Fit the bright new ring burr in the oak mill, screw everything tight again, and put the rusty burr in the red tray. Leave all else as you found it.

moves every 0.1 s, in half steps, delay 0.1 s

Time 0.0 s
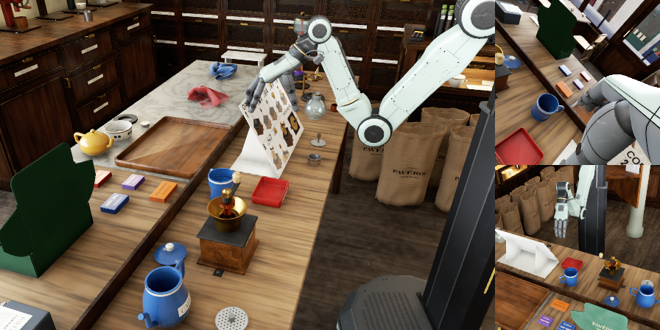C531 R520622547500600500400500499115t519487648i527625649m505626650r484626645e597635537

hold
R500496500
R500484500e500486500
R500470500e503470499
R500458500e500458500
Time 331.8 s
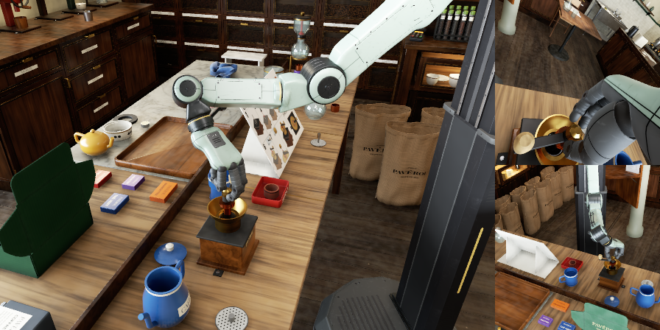C531 R486645468500600499565500424031t519531649i530581650m508581650r487549579e547586503

Ri500495500m500495500
Rt500504500i500495500m500495500
R500500500502502501500t500504500i500495500m500495500
Rt500499500i500495500m500495500
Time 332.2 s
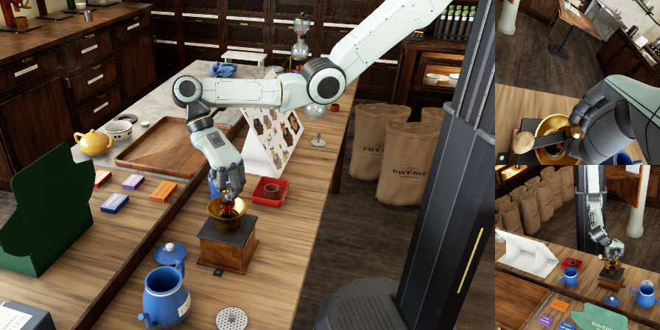C531 R486645468500600500565500424021t519535649i530575650m508575650r487549579e547586503

R500500500t500501499i500498499m500499499
Rt501508498i500497498m499497498r500500498
R499500502500502500500t501515496i499495498m499495497r500500496
R499500502498508499500t501516496i499494498m499494497
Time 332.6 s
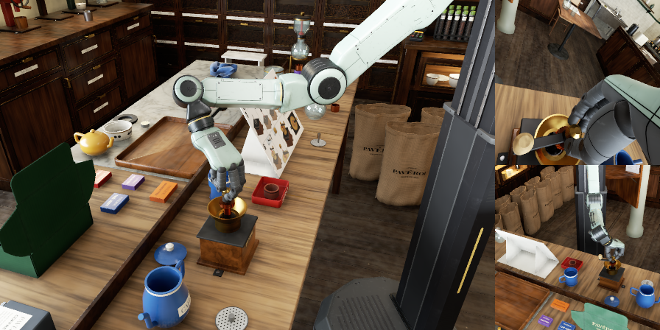C531 R486645468499600500564501424018t520536648i531574650m508573649r487549579e547586503

R500500500498534499500t501514496i499493498m500493497r500500496
R500498500499564502500i499492498r500500497
R500498500499580502500r500500497
R500500500500586500500r500501497
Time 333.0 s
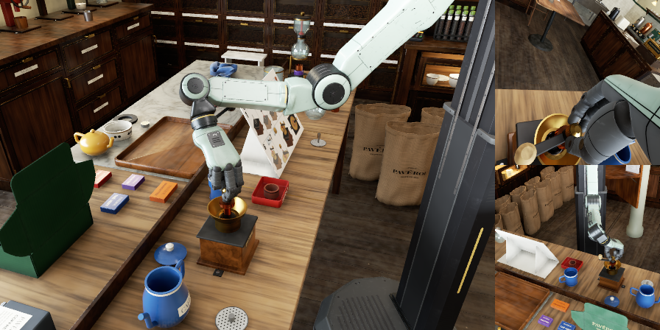C531 R486645468499600500528500404017t519538648i531573650m508573649r487549573e558596507

R500500500500586500500
R500500500499584502500r500501497
R500500500499582502500
R500500500499580502500r500501497
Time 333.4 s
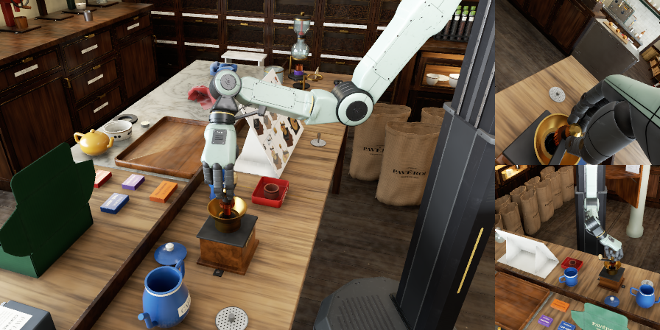C531 R486645468500600500472500404017t519538648i531573650m508573649r487550570e575607510

R500500500499576502500
R500500500500572500500
R498500499500570500500t502514496m500494498r499501499
R498500499499568502500
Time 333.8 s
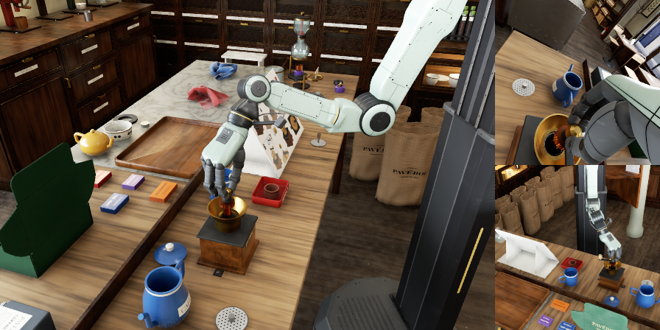C531 R486645468500600500424500435017t519537648i531573650m508573649r487551568e588613508

R500500500499566502500
R498500499500564500500
R498500499500564500500
R498500499500566500500
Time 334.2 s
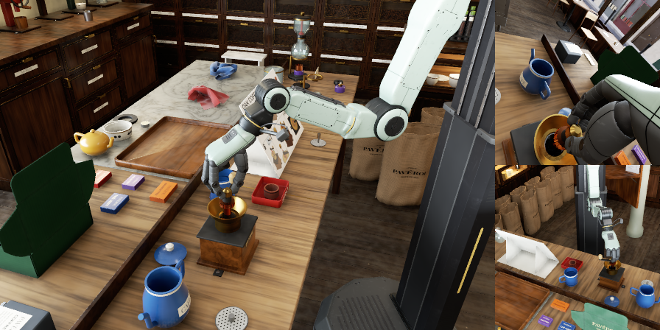C531 R486645468499600500402499479017t519537648i531573650m509573649r486552567e593614506

R498500499500568500500
R498500499501568498500
R498500499501570498500
R498500499501574498500
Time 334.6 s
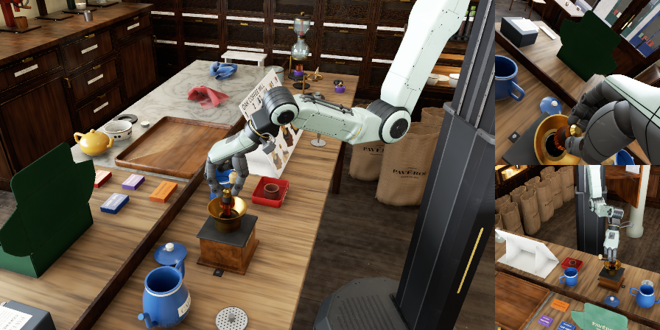C531 R486645468499600499405499530017t519537648i531572650m509573649r486552567e590612500

R497500501501578498500
R497500501501582498500
R498500499501586498500t504515496i498494498
R498500499499586497500
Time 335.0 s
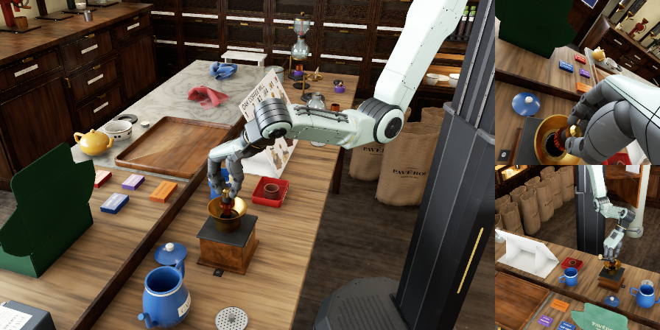C531 R486645468499600500438499579017t518537648i531572650m509573649r486552567e579606490

R499500502499570497500
R499498502501536498500
hold
hold
